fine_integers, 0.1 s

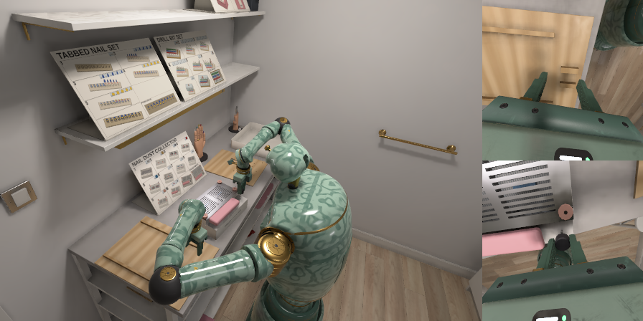R 395 -183 128, 0 0 -100, -5 -100 0, 27. L 418 215 107, 1 0 -100, -99 13 -1, 58. Base. Camera 12 754 971, 33 -77 -55, -90 -43 7
39497,-18302,12829,-31384,844,41,2678,41765,21507,10709,-20597,23588,-51,5803,0,0,0

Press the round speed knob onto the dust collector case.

39473,-18255,12558,-31386,840,35,40,41759,21507,10710,-20597,23587,-48,5803,0,2,0
